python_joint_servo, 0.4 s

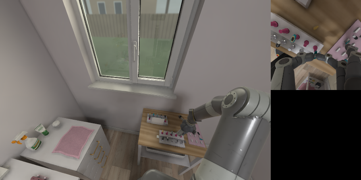R joints 17 36 10 116 -22 33 44, 538 -74 84, 1 -1 -100, 64 -77 2, 4, tips 0 -17 157, 30 101 173, 0 10 161, -30 101 173. Torso joints 769. Base. Camera 21 187 891, 74 28 -62, 35 -94 0
arm.servo_j([0.290, 0.625, 0.167, 2.023, -0.376, 0.576, 0.774])
arm.gripper.move(0.004)
arm.move_thumb(0.000, -0.017, 0.157)
arm.move_index(0.030, 0.101, 0.173)
arm.move_middle(0.000, 0.010, 0.161)
arm.move_ring(-0.030, 0.101, 0.173)
torso.move(0.769)
base.move(0.000, 0.000, 0.000)

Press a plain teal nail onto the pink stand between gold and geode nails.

arm.servo_j([0.284, 0.645, 0.162, 2.011, -0.377, 0.567, 0.778])
arm.gripper.move(0.000)
arm.move_thumb(0.000, -0.016, 0.156)
arm.move_index(0.030, 0.101, 0.174)
arm.move_middle(0.000, 0.004, 0.157)
arm.move_ring(-0.030, 0.100, 0.173)
